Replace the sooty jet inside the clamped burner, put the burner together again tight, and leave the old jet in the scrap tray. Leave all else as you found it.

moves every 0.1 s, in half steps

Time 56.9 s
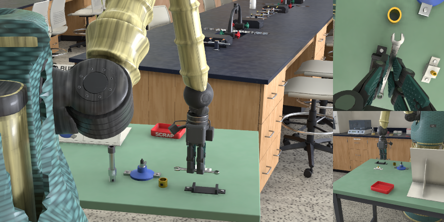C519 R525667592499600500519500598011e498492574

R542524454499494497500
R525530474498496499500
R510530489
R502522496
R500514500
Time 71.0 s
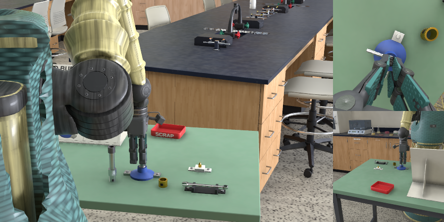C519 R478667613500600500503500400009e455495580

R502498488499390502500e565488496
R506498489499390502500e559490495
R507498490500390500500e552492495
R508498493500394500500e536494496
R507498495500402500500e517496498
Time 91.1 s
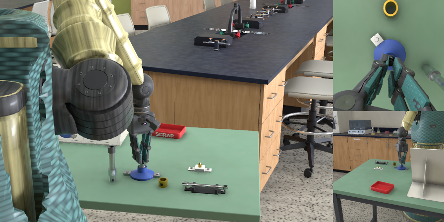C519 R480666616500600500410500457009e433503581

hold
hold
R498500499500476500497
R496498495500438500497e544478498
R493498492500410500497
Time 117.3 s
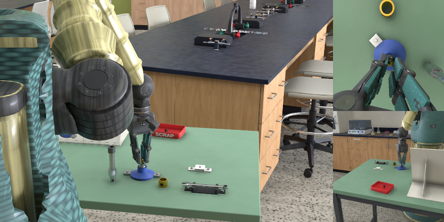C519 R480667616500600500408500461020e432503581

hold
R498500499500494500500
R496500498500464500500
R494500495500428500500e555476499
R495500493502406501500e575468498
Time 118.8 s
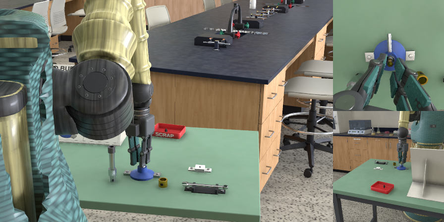C519 R480667611500600500592500462019e471493579

R508498497500406500500
R507500499500404500500
R510500503500402500500
R510500503500402500500
R509500505500400500500
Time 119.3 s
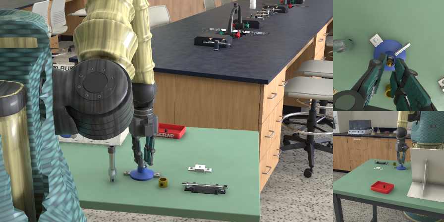C519 R483667611500600500586500551019e473493579

R505500507500400500500
R504498509500400500500
R504498509500400500500
R502500510500400500500
R500500509500400500500
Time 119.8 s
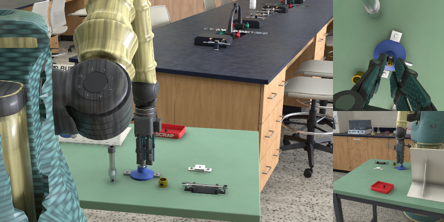C519 R484667613500600500506500600019e473494580

R498500508500400500500
R495500509502402501500
R495498509502408501500
R496498507500422500500
R495500504500444500488
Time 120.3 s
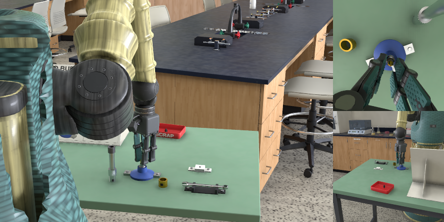C519 R483667616500600500427500568019e473494580

R495500502500474500500
hold
hold
R501498498500514500500
R502498496500548500497
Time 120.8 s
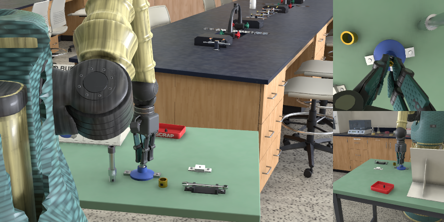C519 R483667616500600500422500562009e472494580

R504498493500582500497
R505500491500600500497
R503500490498608499500
R501500489498610499500
R497500489498608499500
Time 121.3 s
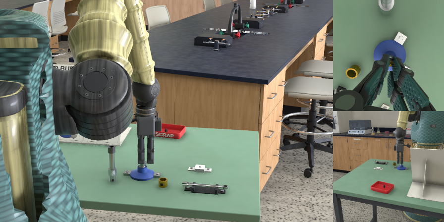C519 R484667613499600500504500600009e462495581

R497500489498608499500
R494500490498610499500
R493500492498610499500
R490500493498608499500
R490500497498608499500
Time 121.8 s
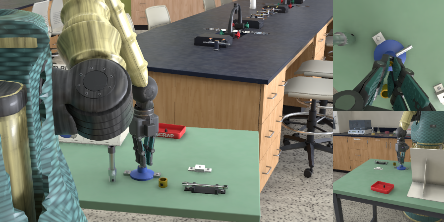C519 R482667611500600500589500545009e439500581

R489500499500604500500e418532498
R491500500500594500500e461514498
R492500503498588499500e477508497
R494500503498584499500e492502498
R493500505500582500500e503498499
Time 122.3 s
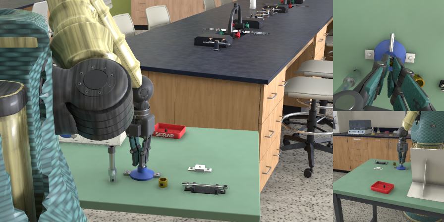C519 R480667611500600500590500457009e427505580

R493500505500584500500e503498499
R495500506500584500500e507496499
R496500507500582500500e509496500
R496500507502584501500e504500502
R498500508502584501500e506498501
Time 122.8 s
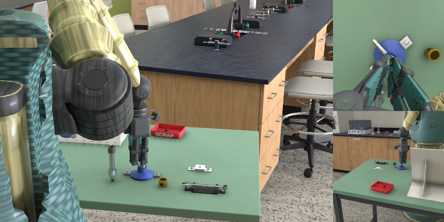C519 R478667612500600500539500408009e427504580

R500500509500584500500e508500502
R500500509500584500500e504502502
R503500508500584500500e507500504
R503500508500584500500e498506504
R505500507502584501500e501504503
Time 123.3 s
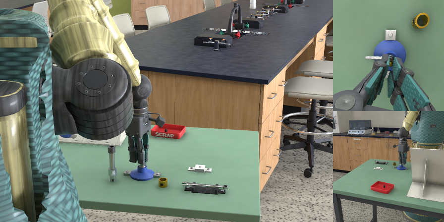C519 R478667615500600500452500412009e427505581

R506500505502584501500e503504504
R506500505500576500500e514498503
R505500503500564500500e535484502
R504500502500542500500e532486503
hold
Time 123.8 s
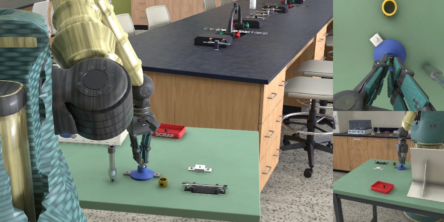C519 R480667616500600500409500459009e432504581

R500500500500502500500
hold
R500500500500500500510
hold
hold
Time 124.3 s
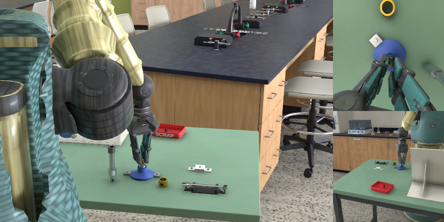C519 R480667616500600500408500460019e432504581

hold
R498500499500498500500
R496500498500472500500
R496500495500436500500e548478498
R495498493500410500500
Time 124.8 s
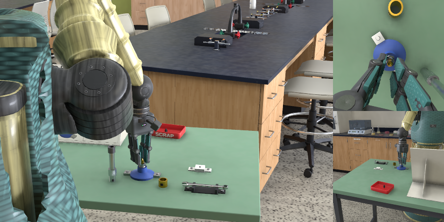C519 R479667616500600500421500439019e437502581

R493498492500396500500e576470497
R494498490500392500500e583472496
R497498489502390501500e579476496
R499500488500390500500e572484497
R501500489500392500500
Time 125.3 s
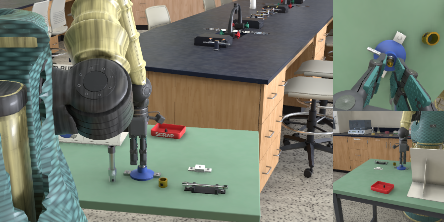C519 R478667613500600500512500401019e458495580

R503500490500392500500
R505498491500390500500
R506498492500396500500
R508500493500402500500
R509500496500404500500
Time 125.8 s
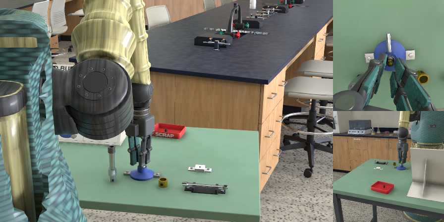C519 R480667611500600500591500458019e471493579

R508500497500406500500
R507500499500406500500
R509500500500404500500
R510500503500402500500
R509500505500400500500
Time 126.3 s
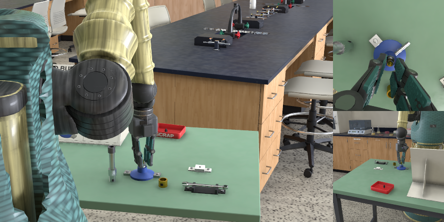C519 R483667611500600500588500548019e473493579

R506498505500400500500
R504498509500400500500
R503500511500400500500
R502500510500400500500
R500500509500400500500
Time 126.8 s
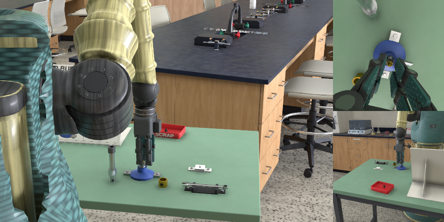C519 R484667613500600500510500599019e473494580

R498498508500400500500
R498498508500400500500
R495500509502404501500
R495500506502420501500
R495500504500440500488
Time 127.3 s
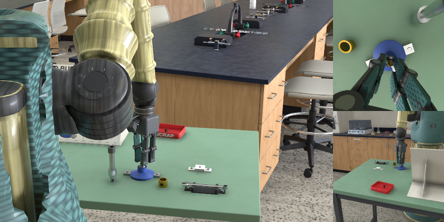C519 R483667616500600500429500570019e473494580

R496498503500468500500
hold
hold
R500498500500510500500
R502498496500542500497
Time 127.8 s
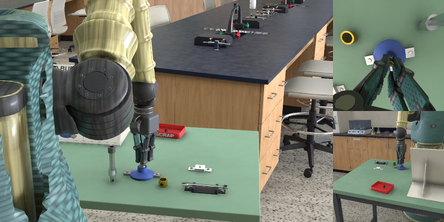C519 R483667616500600500421500561009e472494580

R504498493500576500497
R505498491500596500497
R503498490500606500500
R501500489498610499500
R499500488498610499500
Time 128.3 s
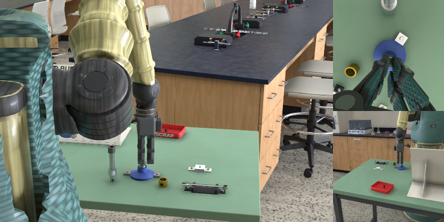C519 R484667613499600500500500600009e462495581

R497500489498608499500
R494500490498608499500
R493500492498610499500
R490500493498610499500
R491500495498608499500
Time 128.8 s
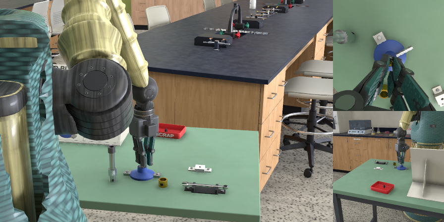C519 R483667611500600500587500549009e441500581

R490500497498606499500
R491500500500598500500e437526496
R490500502500588500500e479508498
R492500503498584499500e503496499
R494500503498582499500e503496499
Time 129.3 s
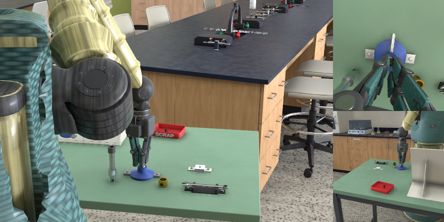C519 R480667611500600500592500460009e427505580

R493500505500582500500e503498499
R495500506500584500500e510496498
R496500507500584500500e507498499
R496500507500584500500e504500502
R498500508500584500500e510498503
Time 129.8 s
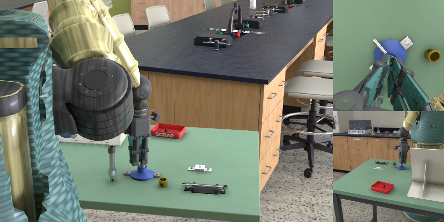C519 R478667612500600500534500406009e427504580

R498500508502584501500e508500502
R500500509502584501500e502502501
R503500508500582500500e498506504
R503500508500582500500e496506503
R505500507500584500500e509500505
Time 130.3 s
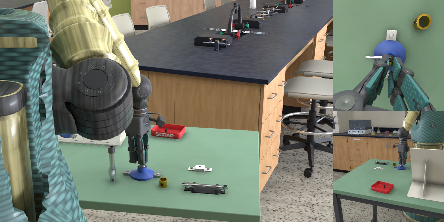C519 R478667615500600500455500411009e427505581

R505500507500584500500e501504503
R506500505500578500500e512498504
R505500503500568500500e534490504
R504500502500548500500e538484501
R502500501
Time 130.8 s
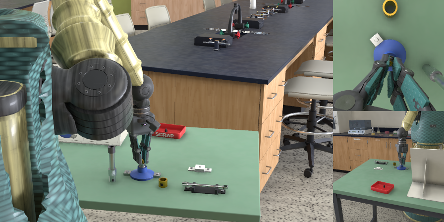C519 R480667616500600500409500458009e432504581

R500500500500504500500
hold
hold
R500500500502500501510
hold
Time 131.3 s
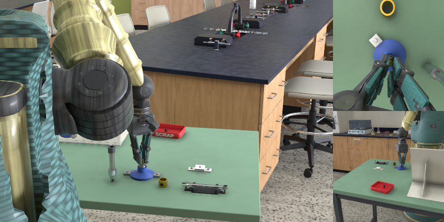C519 R480667616500600500408500460010e433503581

hold
hold
R498498499500478500500
R496498495500442500500e534484500
R495500493500414500500e557474498
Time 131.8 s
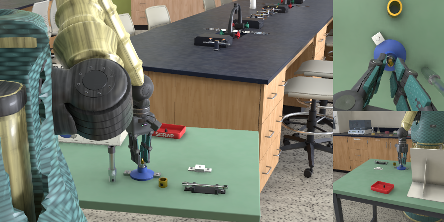C519 R479667616500600500419500442019e437502581

R493500492500400500500e573472497
R494500490500394500500e576474497
R497498489500390500500e574478496
R497498487500390500500e572482497
R499500488500390500500e567486496
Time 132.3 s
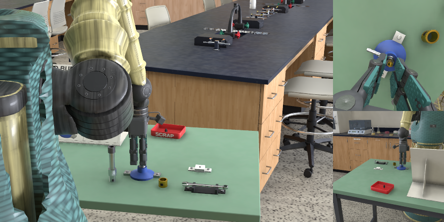C519 R478667613500600500508500400019e457495581

R503500490500392500500e561490495
R505498491500392500500e557492494
R506498492500394500500e550494494
R508500493500400500500e530498498
R509500496500404500500e513500500
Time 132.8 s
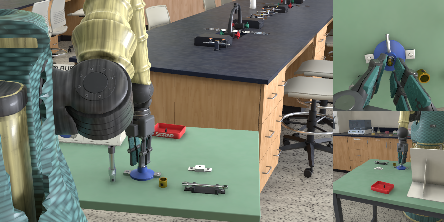C519 R480667611500600500589500455019e470493579

R508500497500406500500e509500500
R507500499500406500500
R509500500500404500500
R510500503500402500500
R509500505500400500500
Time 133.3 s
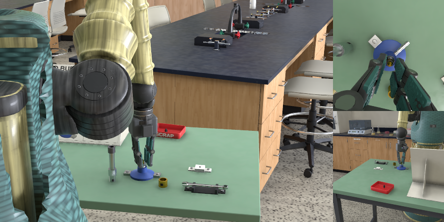C519 R483667611500600500589500545019e473493579

R506498505500400500500
R505498507500400500500
R504500509500400500500
R502500510500400500500
R500500509500402500500
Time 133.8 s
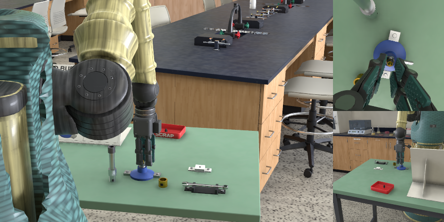C519 R484667613500600500514500599019e473494580

R500500509500402500500
R497498510500400500500
R495498509500402500500
R495500506502416501500
R495500504502434501488
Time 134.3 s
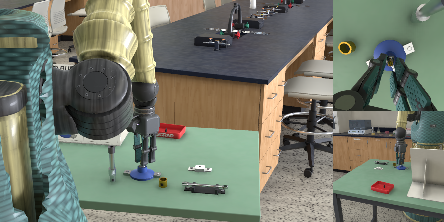C519 R483667616500600500431500572019e473494580

R496498503500462500500
hold
hold
R500500500500504500500
R502500496500534500497
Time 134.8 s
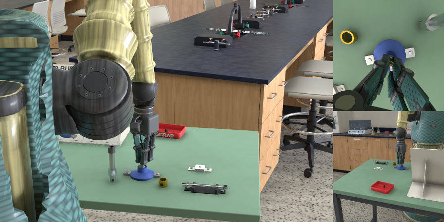C519 R483667616500600500420500560009e472494580

R503500495500568500497
R505500491500590500497
R503500490500602500500
R501500489498606499500
R499500488498606499500
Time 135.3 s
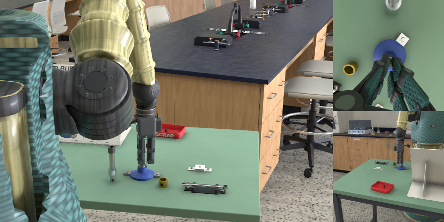C519 R484667614499600500493500600009e463495581

R497500489498606499500
R496500491498606499500
R493500492498604499500
R492500494500604500500
R491500495500606500500
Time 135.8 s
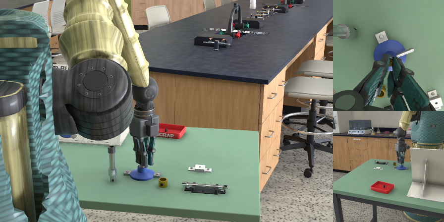C519 R483667611500600501581500558009e444499581

R490500497498606499500
R489500499498598499500
R490500502500590500500e454520497
R492500503500588500500e492502498
R494500503500586500500e504496500
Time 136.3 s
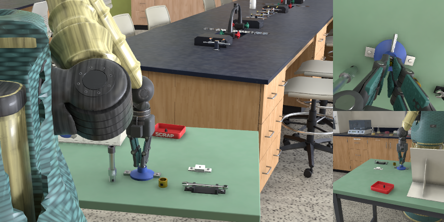C519 R480667610500600500595500469009e427505580

R493500505500584500500e507496499
R495500506500584500500e498502499
R496500507499584502500e502500501
R496500507500576500500e517494502
R496500507500566500500e535484502
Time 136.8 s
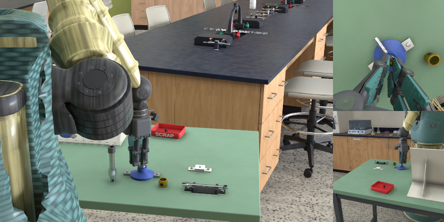C519 R478667612500600500544500410009e427504580

R500500504500546500500e537484503
R501500503
R500500500502504501500
hold
hold
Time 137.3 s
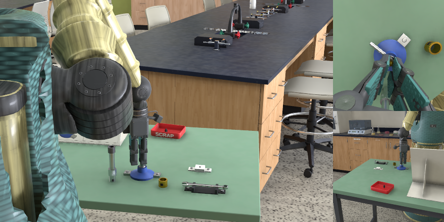C519 R478667613500600500524500403009e433502581

R500500500500500500517
hold
hold
hold
R500500500
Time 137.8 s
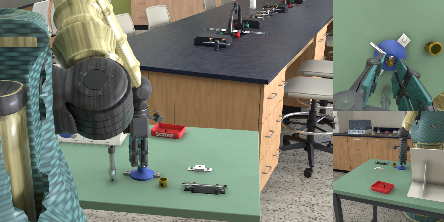C519 R478668613500600500524500403026e432502581

hold
hold
R506472497500496500504e508476484
R516450490500486500500e515458472
R534458482500458500500e550454478
R550480472500428500500e597458492
